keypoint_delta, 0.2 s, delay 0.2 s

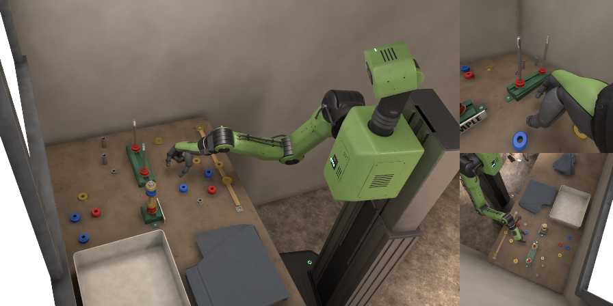R -53 1247 1069, -34 89 -31, -75 -6 65, 29, tips 15 16 124, 15 77 125, 7 44 73, -10 40 65. Base. Camera 2109, 8 73 68, 99 -11 0

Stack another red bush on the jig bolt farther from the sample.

R585505475515497487503500487t500500500i500500500m500500500r500500499 B500500500
